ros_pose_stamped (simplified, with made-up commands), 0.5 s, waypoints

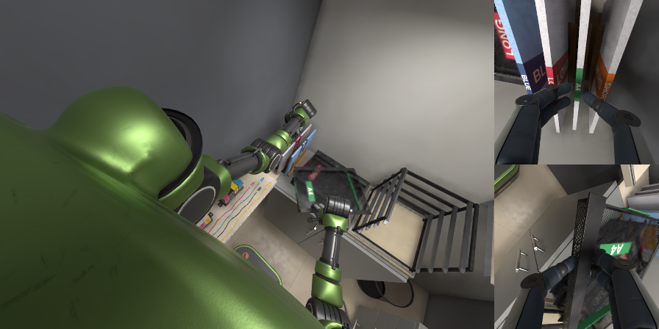R 505 -23 151, 36 34 -87, 47 73 49, 0, tips 0 -7 143, 12 13 146, -12 9 145. L 774 341 250, 25 -9 -96, -3 99 -10, 17, tips 0 18 145, 12 -16 147, -12 -16 147. Base. Camera 86 50 974, 39 38 -84, 70 -72 0
right_pose: {position: {x: 0.5048, y: -0.0233, z: 0.1514}, orientation: {x: 0.287, y: 0.922, z: 0.225, w: 0.127}}
right_gripper: {position: 0.0002}
right_thumb: {thumb_x: 0.0000, thumb_y: -0.0066, thumb_z: 0.1433}
right_index: {index_x: 0.0115, index_y: 0.0127, index_z: 0.1458}
right_middle: {middle_x: -0.0115, middle_y: 0.0086, middle_z: 0.1448}
left_pose: {position: {x: 0.7736, y: 0.3413, z: 0.2497}, orientation: {x: -0.023, y: 0.991, z: -0.047, w: 0.124}}
left_gripper: {position: 0.0166}
left_thumb: {thumb_x: 0.0000, thumb_y: 0.0176, thumb_z: 0.1450}
left_index: {index_x: 0.0115, index_y: -0.0161, index_z: 0.1467}
left_middle: {middle_x: -0.0115, middle_y: -0.0161, middle_z: 0.1467}
base: {forward: 0.0000, left: 0.0000, turn_left: 0.000}

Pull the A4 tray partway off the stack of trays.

right_pose: {position: {x: 0.4715, y: -0.0889, z: 0.1519}, orientation: {x: 0.028, y: 0.976, z: 0.206, w: 0.060}}
right_gripper: {position: 0.0000}
right_thumb: {thumb_x: 0.0000, thumb_y: 0.0097, thumb_z: 0.1342}
right_index: {index_x: 0.0115, index_y: -0.0047, index_z: 0.1377}
right_middle: {middle_x: -0.0115, middle_y: -0.0006, middle_z: 0.1407}
left_gripper: {position: 0.0170}
left_thumb: {thumb_x: 0.0000, thumb_y: 0.0178, thumb_z: 0.1451}
left_index: {index_x: 0.0115, index_y: -0.0164, index_z: 0.1465}
left_middle: {middle_x: -0.0115, middle_y: -0.0164, middle_z: 0.1465}
